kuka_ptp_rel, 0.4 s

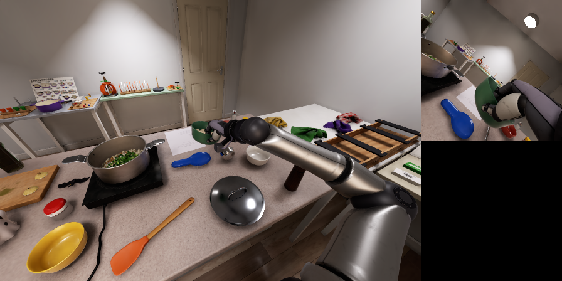R joints 127 79 77 121 -107 -52 49, 517 -204 1172, 42 22 -88, 89 6 44, 0, tips 15 35 104, 17 46 105, 4 42 104, -11 40 101. Torso joints 776. Base. Head -24 35. Camera 131 -39 1466, 74 -33 -58, -41 -91 0

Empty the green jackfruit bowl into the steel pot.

PTP_REL {A1 -2.21, A2 -16.53, A3 -0.80, A4 -5.46, A5 -4.83, A6 2.21, A7 13.63}
SET_thumb({thumb_x -1.6, thumb_y -0.1, thumb_z 0.1})
SET_index({index_x 0.0, index_y -1.1, index_z -0.1})
SET_ring({ring_x 0.1, ring_y 1.6, ring_z 0.7})
